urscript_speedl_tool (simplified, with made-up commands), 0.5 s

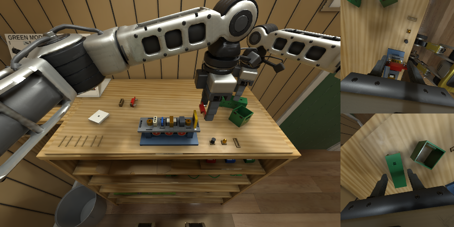R 277 313 432, 1 100 0, -34 0 -94, 54. L 106 248 268, 0 100 0, 1 0 -100, 55. Base. Head 0 45. Camera 394, 0 71 71, 100 0 0

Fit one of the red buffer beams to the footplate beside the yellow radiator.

right: speedl(in_tool([0.000, 0.000, 0.000, 0.00, 0.00, 0.00]), a=5)
right: rq_move(130)
left: speedl(in_tool([-0.002, 0.000, 0.026, 0.00, 0.00, 0.00]), a=5)
left: rq_move(139)
set_base([0.000, 0.000, 0.000])
set_head([0.00, 0.00])
